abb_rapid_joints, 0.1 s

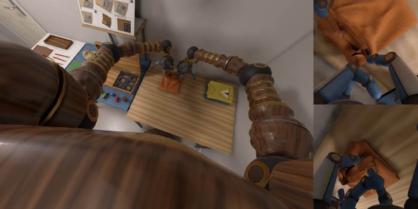R joints 14 72 -108 62 85 -61 -128, 765 -3 82, 1 10 -99, -100 2 0, 32, tips 0 -32 179, 140 0 161, 0 19 179, 26 0 113. L joints 30 66 -100 68 74 -69 41, 767 144 79, -1 -9 -100, -100 2 0, 29, tips 0 16 176, -26 0 114, 0 -32 178, -140 0 160. Torso joints 495. Base. Head 18 69. Camera 94 19 933, 34 11 -93, 31 -95 0
T_ROB_R: MoveAbsJ [14.3,72.0,-108.3,62.4,85.0,-60.9,-127.9], vmax, fine, tool0;
T_ROB_R: g_MoveTo 31.6;
T_ROB_R: Set_thumb [0.0,-31.8,178.9];
T_ROB_R: Set_index [140.2,0.0,160.8];
T_ROB_R: Set_middle [-0.4,19.4,179.0];
T_ROB_R: Set_ring [25.8,0.0,113.3];
T_ROB_L: MoveAbsJ [29.8,65.7,-99.7,67.9,74.0,-69.3,40.8], vmax, fine, tool0;
T_ROB_L: g_MoveTo 28.8;
T_ROB_L: Set_thumb [0.0,16.4,176.2];
T_ROB_L: Set_index [-26.2,0.0,113.9];
T_ROB_L: Set_middle [0.1,-32.1,178.4];
T_ROB_L: Set_ring [-140.1,0.0,160.4];
Set_torso [494.5];
Set_base [0.0,0.0,0.0];
Set_head [18.3,68.6];

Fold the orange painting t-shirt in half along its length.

T_ROB_R: MoveAbsJ [15.8,72.9,-108.4,66.0,84.2,-61.6,-125.8], vmax, fine, tool0;
T_ROB_R: Set_thumb [0.0,-30.8,177.9];
T_ROB_R: Set_index [139.9,0.0,160.9];
T_ROB_R: Set_middle [-0.3,19.5,179.0];
T_ROB_R: Set_ring [25.8,0.0,114.1];
T_ROB_L: MoveAbsJ [31.3,66.2,-99.8,71.1,73.6,-70.4,42.4], vmax, fine, tool0;
T_ROB_L: g_MoveTo 28.5;
T_ROB_L: Set_thumb [0.0,17.0,177.0];
T_ROB_L: Set_index [-26.2,0.0,113.6];
T_ROB_L: Set_middle [0.1,-32.2,178.4];
T_ROB_L: Set_ring [-140.3,0.0,160.3];
Set_base [0.0,-0.1,0.0];
